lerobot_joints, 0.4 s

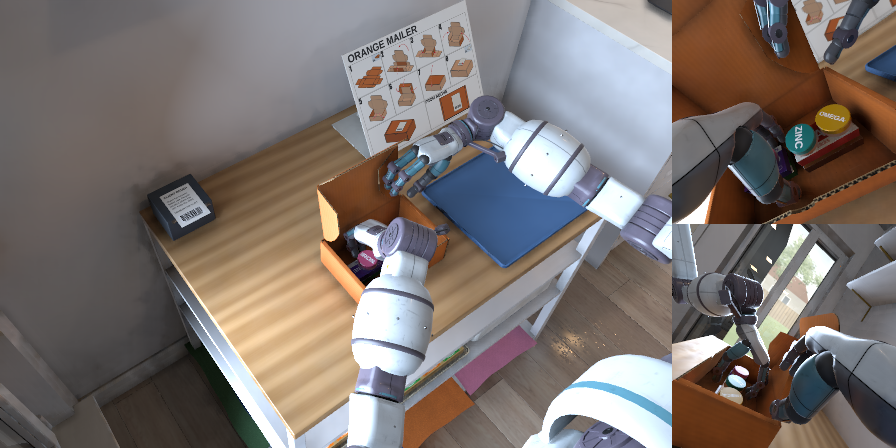R joints 50 30 -25 78 111 -72 -77, 734 -115 938, 8 64 -76, 8 76 65, 56, tips 21 20 153, 30 96 155, 7 96 155. L joints 45 21 -46 105 7 -83 48, 676 16 823, 0 0 -100, -100 0 0, 75, tips 21 -10 153, 30 -107 155, 6 -104 154. Torso joints 518. Base. Camera 102 578 1996, 48 -38 -79, -61 -80 1
{"right_j1.pos": 50.1, "right_j2.pos": 29.6, "right_j3.pos": -24.5, "right_j4.pos": 77.5, "right_j5.pos": 111.0, "right_j6.pos": -72.1, "right_j7.pos": -76.6, "right_grip.pos": 47, "right_thumb_x.pos": 21.2, "right_thumb_y.pos": 20.0, "right_thumb_z.pos": 153.3, "right_index_x.pos": 30.3, "right_index_y.pos": 96.2, "right_index_z.pos": 154.8, "right_middle_x.pos": 6.5, "right_middle_y.pos": 95.7, "right_middle_z.pos": 154.6, "left_j1.pos": 44.9, "left_j2.pos": 20.7, "left_j3.pos": -45.8, "left_j4.pos": 104.9, "left_j5.pos": 7.1, "left_j6.pos": -83.4, "left_j7.pos": 48.1, "left_grip.pos": 63, "left_thumb_x.pos": 21.5, "left_thumb_y.pos": -9.7, "left_thumb_z.pos": 153.1, "left_index_x.pos": 30.1, "left_index_y.pos": -107.1, "left_index_z.pos": 154.5, "left_middle_x.pos": 6.0, "left_middle_y.pos": -104.1, "left_middle_z.pos": 154.1, "t1.pos": 518.5, "forward.pos": 0.0, "left.pos": 0.0, "turn_left.pos": 0.0}

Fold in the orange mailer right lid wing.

{"right_j1.pos": 51.3, "right_j2.pos": 28.9, "right_j3.pos": -24.8, "right_j4.pos": 76.1, "right_j5.pos": 110.5, "right_j6.pos": -72.1, "right_j7.pos": -76.8, "right_grip.pos": 47, "right_thumb_x.pos": 21.7, "right_thumb_y.pos": 20.0, "right_thumb_z.pos": 153.0, "right_index_x.pos": 30.4, "right_index_y.pos": 95.9, "right_index_z.pos": 154.8, "right_middle_x.pos": 5.5, "right_middle_y.pos": 98.7, "right_middle_z.pos": 154.6, "left_j1.pos": 44.7, "left_j2.pos": 20.7, "left_j3.pos": -46.0, "left_j4.pos": 103.8, "left_j5.pos": 7.5, "left_j6.pos": -83.1, "left_j7.pos": 47.8, "left_grip.pos": 62, "left_thumb_x.pos": 21.0, "left_thumb_y.pos": -10.5, "left_thumb_z.pos": 153.4, "left_index_x.pos": 29.2, "left_index_y.pos": -101.1, "left_index_z.pos": 154.6, "left_middle_x.pos": 5.9, "left_middle_y.pos": -109.2, "left_middle_z.pos": 156.1, "t1.pos": 517.5, "forward.pos": 0.1, "left.pos": 0.0, "turn_left.pos": 0.0}
